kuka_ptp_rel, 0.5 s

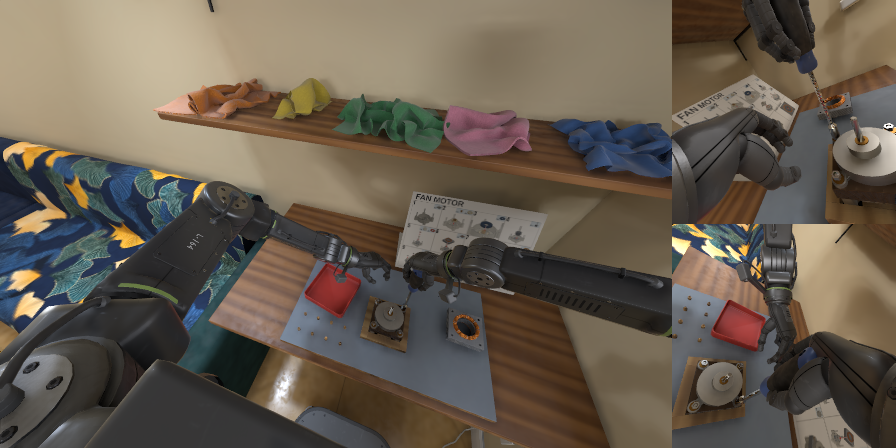R joints 88 42 -110 111 67 -37 24, 475 -65 242, -3 -2 -100, 57 82 -3, 21, tips 12 20 104, 20 54 105, 6 53 106, -9 36 47, -18 35 43. L joints 79 27 -129 79 44 18 51, 519 20 141, -3 -42 -91, -52 78 -35, 26, tips 12 -20 104, 20 -59 106, 5 -58 105, -8 -34 55, -18 -33 50. Torso joints 842. Base. Camera 129 26 755, 66 23 -71, 33 -94 0

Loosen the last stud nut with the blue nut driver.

R: PTP_REL {A1 -8.48, A2 -9.22, A3 13.52, A4 -22.21, A5 37.06, A6 -31.61, A7 -79.04}
R: GRIP(6.5)
L: PTP_REL {A1 0.00, A2 0.08, A3 0.03, A4 0.09, A5 0.00, A6 -0.03, A7 -0.06}
L: GRIP(25.9)
